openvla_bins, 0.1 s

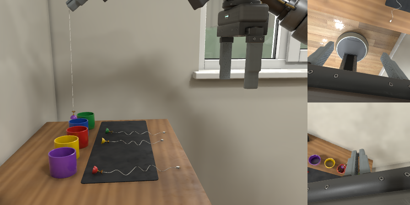R -218 -263 716, -79 60 14, -42 -70 57, 6. L 152 -47 493, 0 98 22, -9 -21 97, 110. Camera 312, 0 -98 -22

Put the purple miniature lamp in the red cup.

125 127 134 128 128 128 15 128 128 128 128 128 128 255
